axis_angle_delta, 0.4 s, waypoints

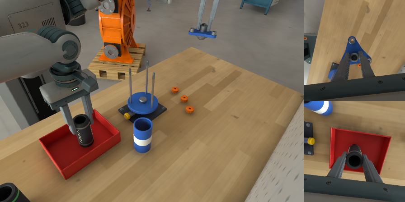R 459 -203 92, 0 0 -100, -34 -94 0, 46. L 680 282 283, 0 0 -100, 98 18 0, 27. Camera 797 -474 541, -28 69 -66, 91 42 5

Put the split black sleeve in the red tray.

right position: -0.1 0.0 0.0; gripper: 6.6
left position: -0.1 0.0 0.2; rotation: 0.07 -1.00 0.01 0.1; gripper: 0.0
